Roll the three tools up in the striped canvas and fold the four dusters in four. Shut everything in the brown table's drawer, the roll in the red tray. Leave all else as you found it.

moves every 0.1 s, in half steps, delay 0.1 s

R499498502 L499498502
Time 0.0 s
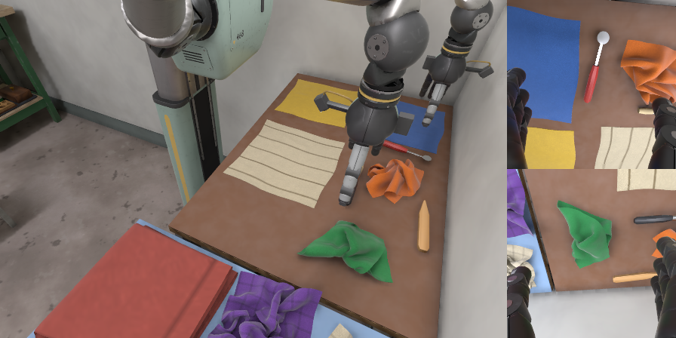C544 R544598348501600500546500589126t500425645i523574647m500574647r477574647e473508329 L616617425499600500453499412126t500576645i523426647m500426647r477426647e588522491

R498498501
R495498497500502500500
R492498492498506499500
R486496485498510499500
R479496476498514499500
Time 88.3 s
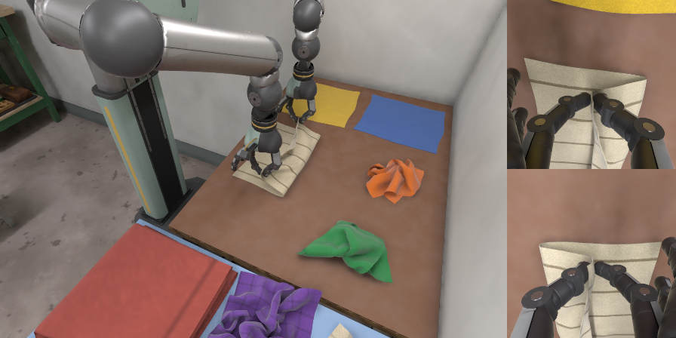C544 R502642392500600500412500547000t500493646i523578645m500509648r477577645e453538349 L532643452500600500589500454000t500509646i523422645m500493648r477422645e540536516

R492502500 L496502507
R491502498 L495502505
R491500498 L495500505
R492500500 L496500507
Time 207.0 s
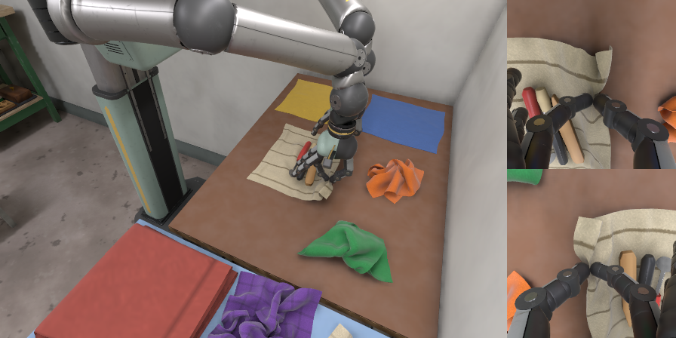C544 R546642385499600500408499538000t500489645i523587641m500506647r477587641e476542376 L561643425499600500582501442000t500511644i523423645m500494646r477423645e535542490

R504512501 L493510504
R502508499 L487508507
R500506500 L486508508
R498506501 L484508508
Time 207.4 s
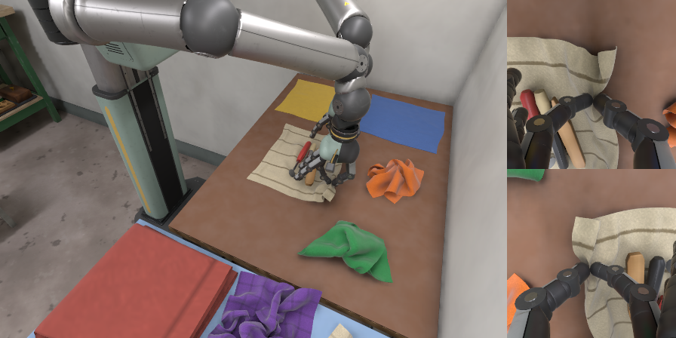C544 R547645385499600500408499538000t500489645i523587641m500506647r477587641e478544379 L559645426500600500582500442000t500511644i523423645m500494646r477423645e535544490

R498506501 L484508508
R498504501 L484508510
R497504503 L486508510
R497504503 L486506510
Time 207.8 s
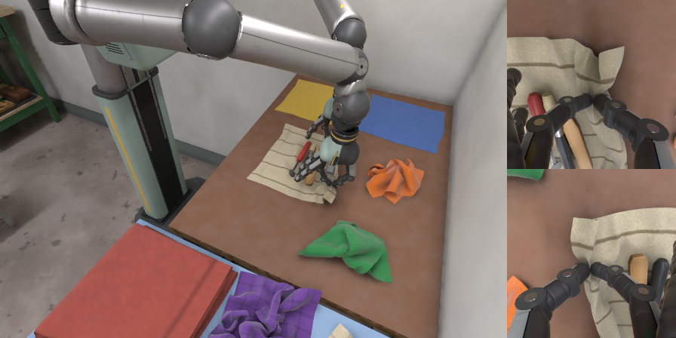C544 R548646385499600500408499539000t500489645i523587641m500506647r477587641e478546379 L556647428500600500582500442000t500511644i523423645m500494646r477423645e536545492

R496504501 L486506508
R498502501 L486508508
R498502501 L486508510
R496502501 L488506509
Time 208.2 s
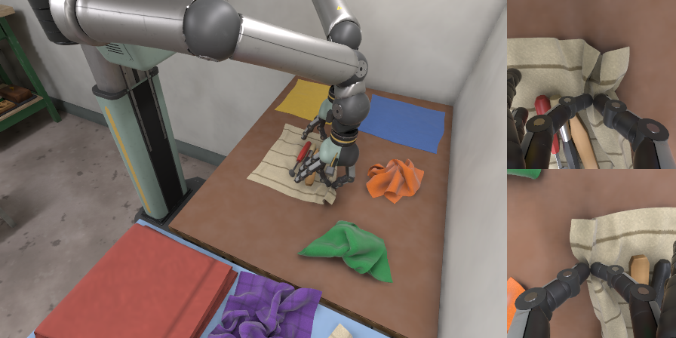C544 R548647385499600500408499539000t500489645i523587641m500506647r477587641e478547380 L553649429500600500582500442000t500511644i523423645m500494646r477423645e537546494

R496502501 L491502504
hold
L496500501
hold
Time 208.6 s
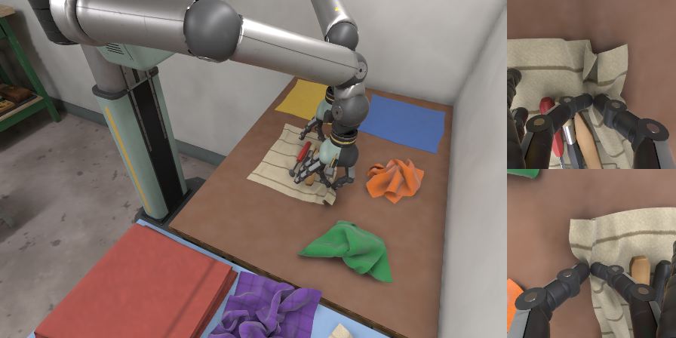C544 R548648385499600500408499539000t500489645i523587641m500506647r477587641e478547380 L552650430500600500582500442000t500511644i523423645m500494646r477423645e537546495

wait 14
L500496500t500484493
L500494500t500488495i500494497m500517491r500494497
L500494500500502500500t500499499i500483491m500502497r500486492
L498494501t500507500i500484491m500491500r500478487
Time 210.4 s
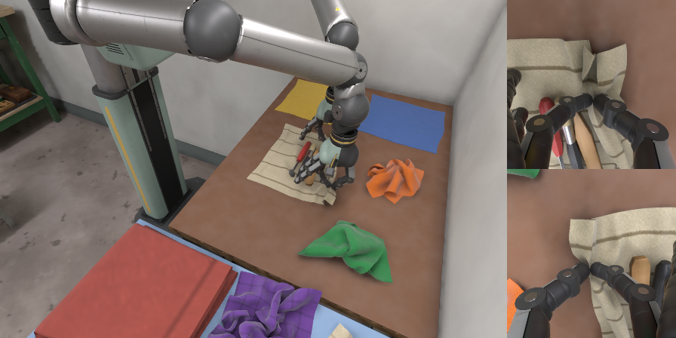C544 R548648385499600500408499539000t500489645i523587641m500506647r477587641e478547380 L553650430500600500582500442000t500511645i523422645m500494647r477422645e537546495

L498494501t500509500i500483489m500488500r500483489
L498494501499502498500t500509501i500488491m500488501r500488491
Lt500505501i500491493m500494501r500495495
hold
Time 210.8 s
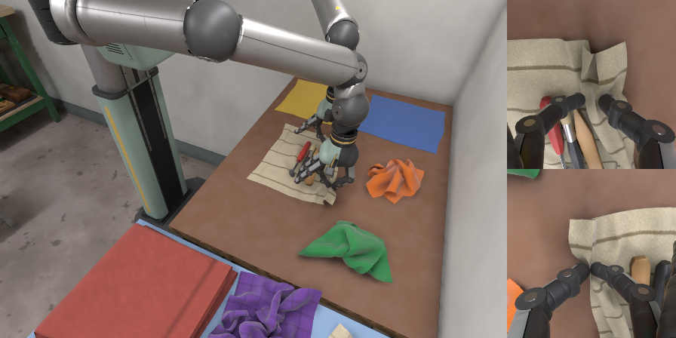C544 R548648385499600500408499539000t500489645i523587641m500506647r477587641e478547380 L553649430500600500581500441016t500517645i523402633m500484646r477402634e537546495

hold
L504492499500502500500
L509486494500504500500
L517484487500508500500
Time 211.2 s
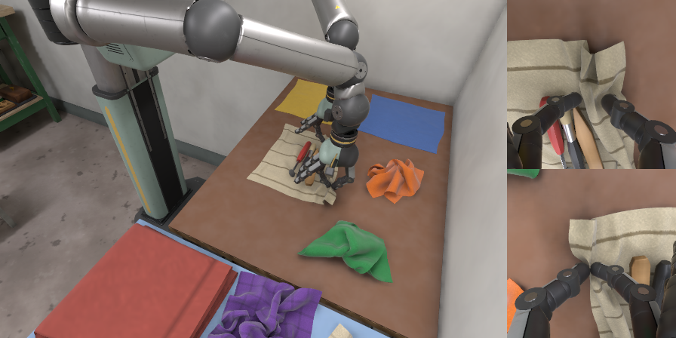C544 R548648385499600500408499539000t500489645i523587641m500506647r477587641e478547380 L553648430500600500580500440020t500519645i523398629m500482647r477402633e537545495

L525486483500512500500
L530494482500512500500
L530504482500512500500
L524518488500510500500
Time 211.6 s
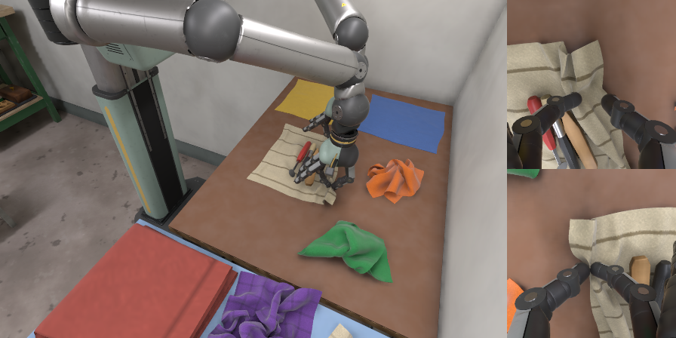C544 R548648385499600500408499539000t500489645i523587641m500506647r477587641e478547380 L559646426500600500575500434020t500519645i523398629m500482647r477402633e535544490

L515526494500508500500
L506524498499506498500
L502518501499504498500
L499508502
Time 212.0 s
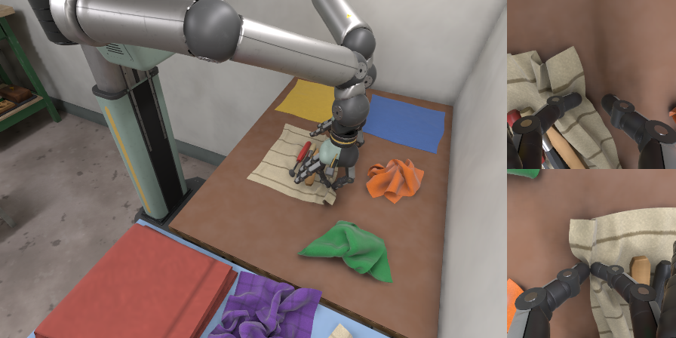C544 R548648385499600500408499539000t500489645i523587641m500506647r477587641e478547380 L563651424500600500571500430020t500519645i523398629m500482647r477402633e533548486

hold
L496498501
hold
hold
L498500501
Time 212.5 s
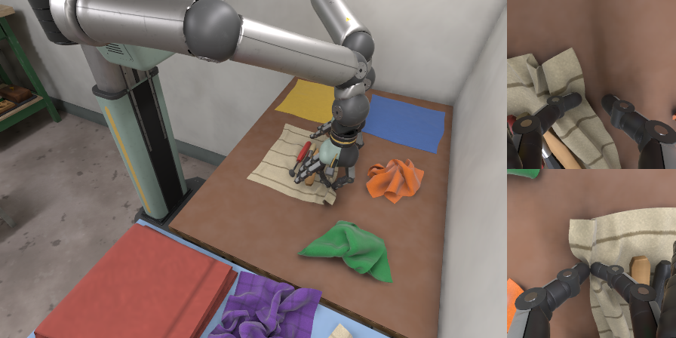C544 R548648385499600500408499539000t500489645i523587641m500506647r477587641e478547380 L563652424500600500570500429020t500519645i523398629m500482647r477402633e533549485

L498502501
hold
L497502503
L497502503
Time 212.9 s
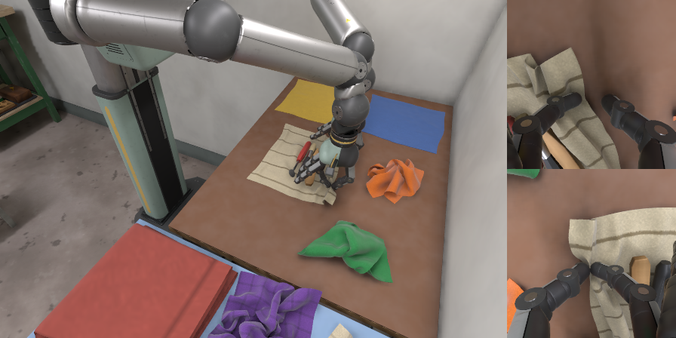C544 R548648385499600500408499539000t500489645i523587641m500506647r477587641e478547380 L563653424500600500570500429020t500519645i523398629m500482647r477402633e533549485

hold
L498500501
hold
hold
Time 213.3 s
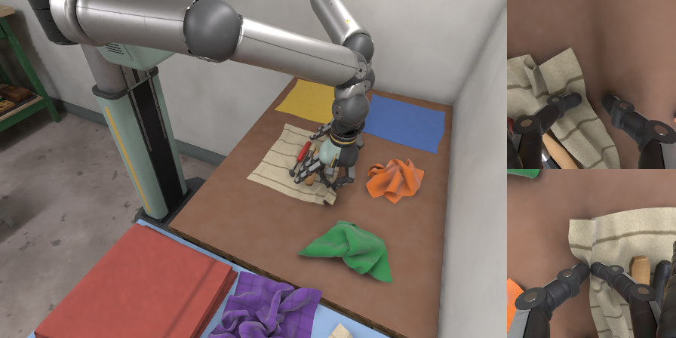C544 R548648385499600500408499539000t500489645i523587641m500506647r477587641e478547380 L563654424500600500570500429020t500519645i523398629m500482647r477402633e533549485

hold
L501498502
L504500501
L510502497
L515502496
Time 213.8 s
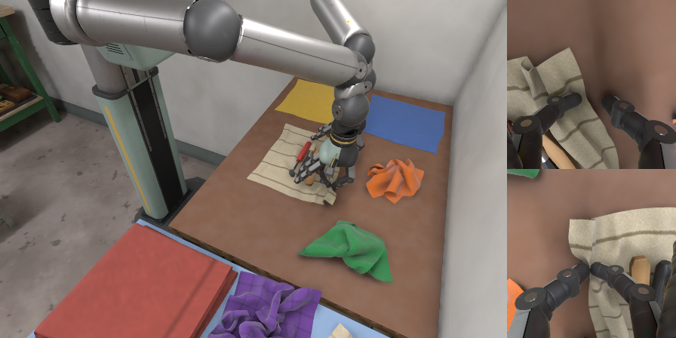C544 R548648385499600500408499539000t500489645i523587641m500506647r477587641e478547380 L564654424500600500570500429020t500519645i523398629m500482647r477402633e533550485

L520502497
L522502496
L521502494
L522502496
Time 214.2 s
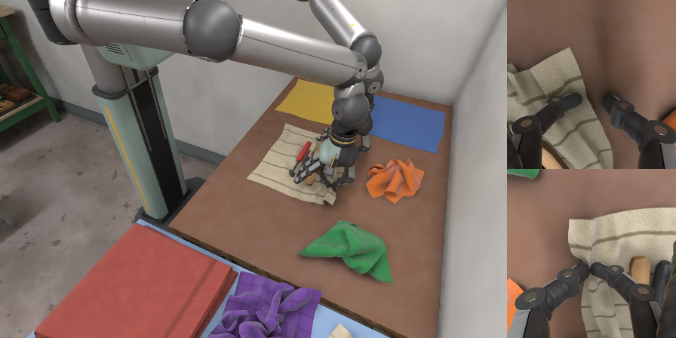C544 R547648385499600500408499539000t500489645i523587641m500506647r477587641e479547380 L569654422500600500570500429019t500519645i523398629m500483647r477402633e531551481

L522502496
L522502496
L518500497
L514502498t500500499
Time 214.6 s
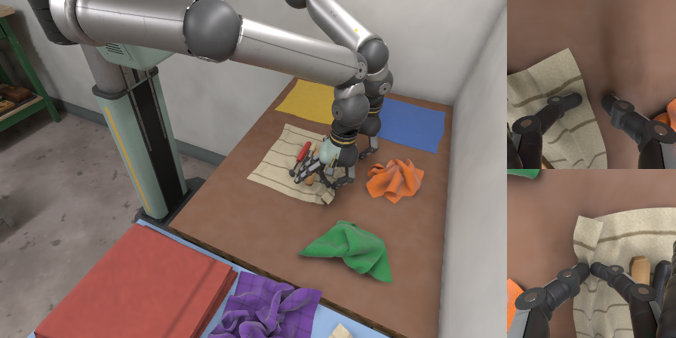C544 R548648385499600500408499539000t500489645i523587641m500506647r477587641e479547380 L574654421500600500570500429019t500519645i523398629m500483647r477402633e528554475

L508502500
hold
hold
Lt500500501
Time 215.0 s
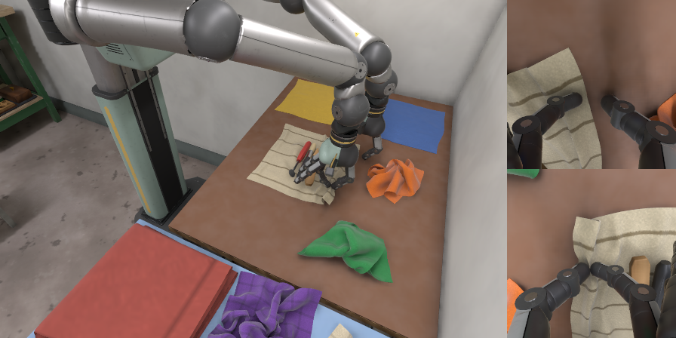C544 R548648385499600500408499539000t500489645i523587641m500506647r477587641e479547380 L576654420500600500570500429019t500519644i523398629m500483646r477402633e525556471

hold
hold
hold
R500500500500496500500 L495496505
R502502499499494498500 L495488505
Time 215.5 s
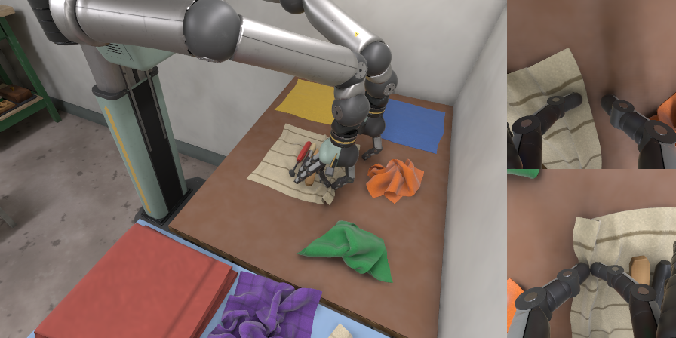C544 R548648385499600500408499538000t500489645i523587641m500506647r477587641e479547380 L576654420500600500570500429019t500519645i523398629m500483646r477402633e525556471

R506502498499490498500 L493480506500498500500
R508502498500488500500 L489472507
R506504498500488500500 L484468510500496500500
R506504498499488498500 L479468514500492500500
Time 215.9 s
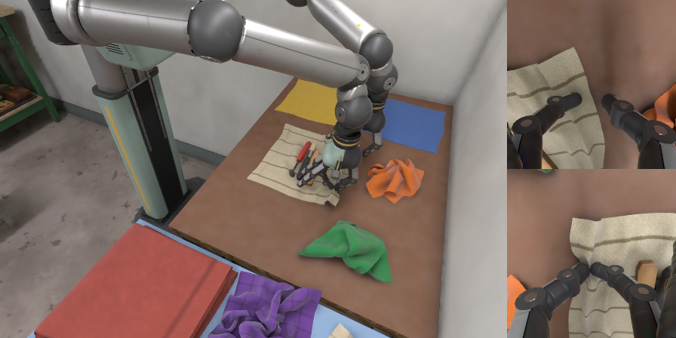C544 R550649384500600500405500531000t500489645i523587641m500506647r477587641e479548382 L575650421500600500571500430019t500519645i523398629m500482647r477402633e527552474

R506502498499488498500 L475470517500492500500
R506500498500490500500 L473474515500494500500
R504500499500492500500 L474480513500494500500
R500500500 L480486511
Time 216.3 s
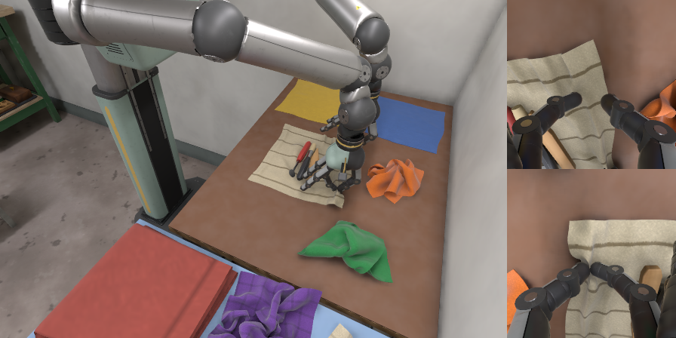C544 R552650384500600500403500523000t500489645i523587641m500506647r477587641e481549384 L570644424500600500575500434019t500519645i523398629m500482647r477402633e532546482

R498498501500498500500 L487492507500498500500
R496498501
hold
hold
hold
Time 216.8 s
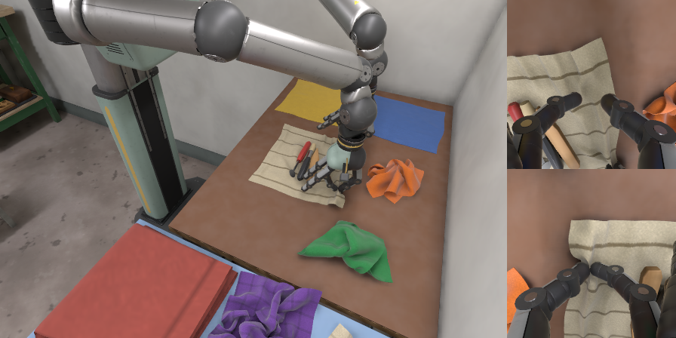C544 R552650384500600500402500521000t500489645i523587641m500506647r477587641e481549386 L568643425500600500576500435019t500519645i523398629m500482647r477402633e533544486

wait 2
Rt500512495i500503498m500482490r500503498
Rt500498498i500510493m500499496r500510493
Rt500487500m500515499
Rt500484500i500508494m500518500r500508494
Rt500485501i500505496m500518502r500505496
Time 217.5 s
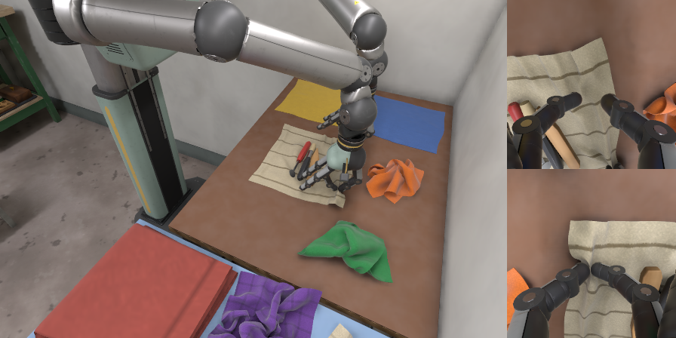C544 R552650384500600500402500521002t500488644i523594637m500508645r477594637e481549385 L568643425500600500576500435019t500519645i523398629m500482647r477402633e533544486

Rt500492500i500504496m500509501r500504496
Rt500497500
Ri500504496r500504496
Ri500507493r500504497
